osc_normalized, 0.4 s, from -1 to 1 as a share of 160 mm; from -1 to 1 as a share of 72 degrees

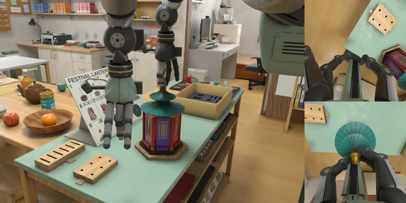R 440 -11 1073, 0 0 -100, 10 -100 0, 18, tips 0 -18 144, 23 11 145, 0 18 146, -23 83 142. L 419 301 1021, 0 1 -100, 47 -88 -1, 33, tips 0 26 144, 23 -103 129, 0 -24 147, -23 -103 129. Base. Camera 78 792 1310, 43 -84 -33, -89 -46 1

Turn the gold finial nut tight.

[0.015, 0.033, 0.001, -0.007, -0.001, -0.667, 0.94, 0.000, 0.000, 0.000, 0.000, -0.008, -0.005, 0.000, -0.006, -0.001, 0.000, -0.008, 0.004, 0.000, 0.000, 0.000, 0.000, 0.000, 0.000, 0.47, 0.000, 0.000, 0.000, 0.000, 0.000, 0.000, 0.000, 0.000, 0.000, 0.000, 0.000, 0.000, 0.000, 0.000, 0.000]
